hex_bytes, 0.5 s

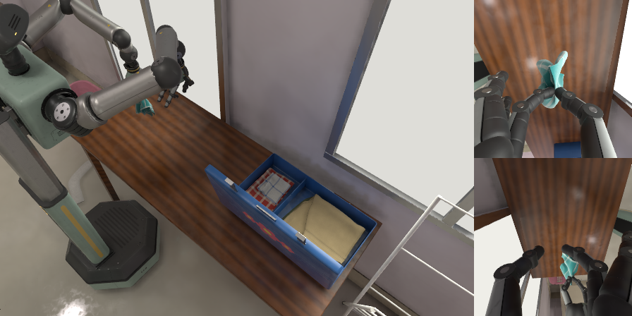R -254 1092 1181, -5 100 4, -66 -1 -75, 28, tips 0 -24 145, 23 102 129, 0 22 146, -23 102 129. L -471 1195 1286, 1 100 0, 81 -1 58, 0, tips 0 12 145, 23 -77 145, 0 -5 147, -23 -78 145. Base. Camera 1452, 0 80 60, 100 0 0

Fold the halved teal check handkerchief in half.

800800800800800800C608008008008008008008008008008008008008137F67DC8038075F2FFF800800800800800800800800800800800800800800800
